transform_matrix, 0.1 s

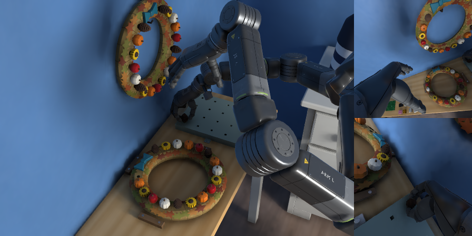R 625 -341 52, 0 0 -100, 97 26 0, 25, tips 15 25 124, 24 64 126, 6 66 125, -10 40 66, -21 39 60. L 500 -13 481, 0 0 -100, -100 0 0, 96, tips 15 12 123, 21 -106 124, 4 -106 125, -13 -107 122, -28 -104 102. Base. Camera 315 853 1139, 21 -72 -66, -97 -23 -5
right matrix: -0.262 0.965 0.000 0.625 0.965 0.262 -0.001 -0.341 -0.001 0.000 -1.000 0.052; gripper: 0.025; thumb: 0.015 0.025 0.124; index: 0.024 0.064 0.126; middle: 0.006 0.066 0.125; ring: -0.010 0.040 0.066; little: -0.021 0.039 0.060
left matrix: 0.001 -1.000 -0.002 0.500 -1.000 -0.001 0.002 -0.013 -0.002 0.002 -1.000 0.481; gripper: 0.096; thumb: 0.015 0.012 0.123; index: 0.021 -0.106 0.124; middle: 0.004 -0.106 0.125; ring: -0.013 -0.107 0.122; little: -0.028 -0.104 0.102
base: 0.000 0.000 0.000

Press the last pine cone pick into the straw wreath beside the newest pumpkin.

right matrix: -0.262 0.965 -0.002 0.625 0.965 0.262 0.000 -0.342 0.001 -0.001 -1.000 0.053; gripper: 0.009; thumb: 0.015 0.024 0.124; index: 0.024 0.063 0.125; middle: 0.006 0.061 0.125
